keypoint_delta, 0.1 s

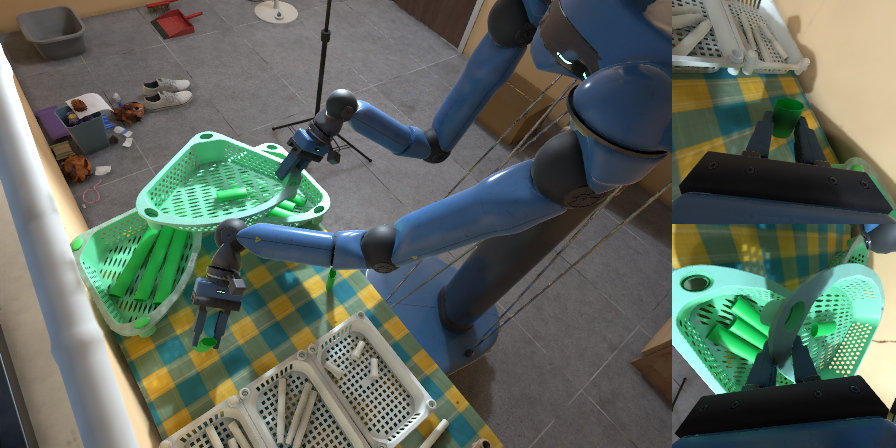R -31 777 699, -55 76 -35, -61 -65 -46, 25. L -165 852 289, -17 53 -83, -93 -36 -4, 32. Base. Camera 922, 10 81 58, 99 -13 0

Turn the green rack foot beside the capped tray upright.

R501500500483483488513515511 L502508500496501504492475484
